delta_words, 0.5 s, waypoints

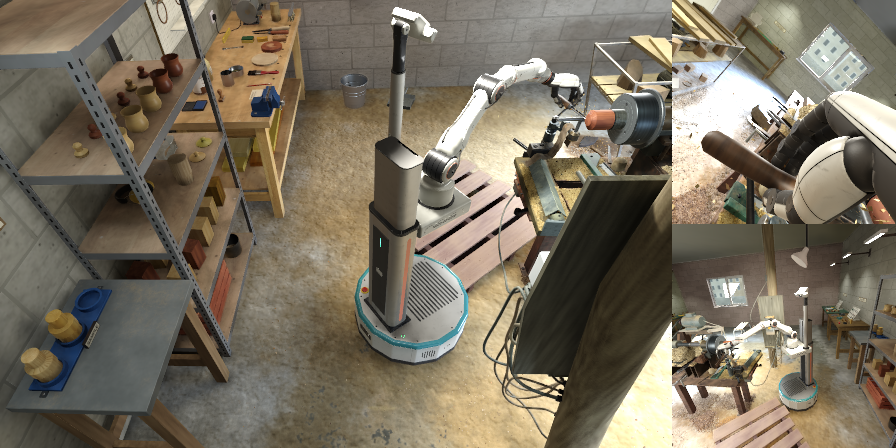R 1085 1114 1843, 39 92 -5, 91 -38 12, 26, tips 21 38 176, 30 86 178, 6 85 178, -17 81 173, -39 83 155. Base. Camera 1387, -4 72 69, 100 5 0

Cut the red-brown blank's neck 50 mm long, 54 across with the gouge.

R right 1 down 1 near 6 tipaway 0 close 14t496528491i499487496m500487494r501495498 B500500500
